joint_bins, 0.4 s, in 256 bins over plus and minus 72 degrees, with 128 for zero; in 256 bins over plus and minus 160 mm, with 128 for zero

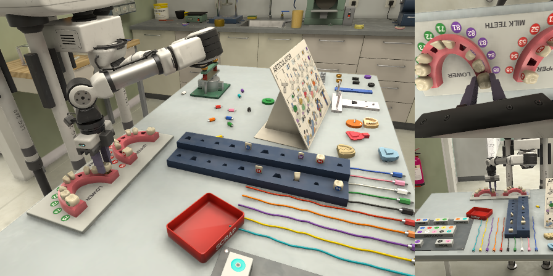R joints -7 107 86 141 -104 -80 -141, 370 -274 63, 1 1 -100, -15 99 1, 26. Torso joints 616. Base. Camera 904 -759 531, -34 79 -52, 93 37 -5

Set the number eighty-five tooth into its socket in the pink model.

129 127 131 128 131 129 127 0 128 128 128 128
